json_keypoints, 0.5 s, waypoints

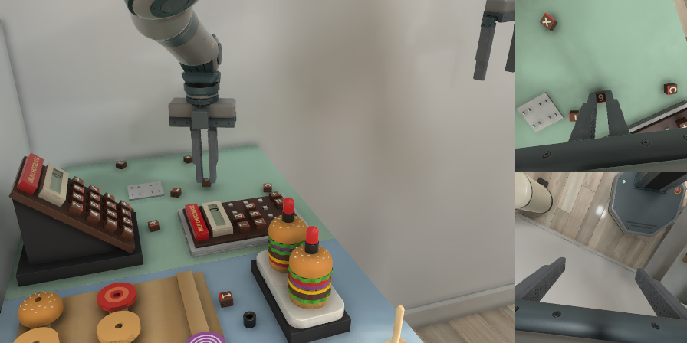R 317 -307 201, 0 0 -100, 0 100 0, 128. L 532 379 29, 1 0 -100, -62 -79 0, 17. Base. Camera -257 807 460, 74 -52 -43, -58 -81 0
{"right": {"points": [317.6, -306.4, 320.7, 317.4, -380.6, 200.9, 317.4, -232.6, 200.6]}, "left": {"points": [530.8, 379.2, 149.3, 520.2, 364.6, 29.2, 542.9, 393.4, 29.3]}, "base": [0.0, 0.0, 0.000]}

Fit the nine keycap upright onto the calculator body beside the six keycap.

{"right": {"points": [317.3, -306.4, 320.8, 317.2, -380.5, 200.8, 317.2, -232.5, 200.7]}, "left": {"points": [482.1, 386.9, 182.2, 482.0, 377.6, 62.1, 481.6, 397.6, 62.2]}, "base": [-0.1, 0.0, 0.000]}
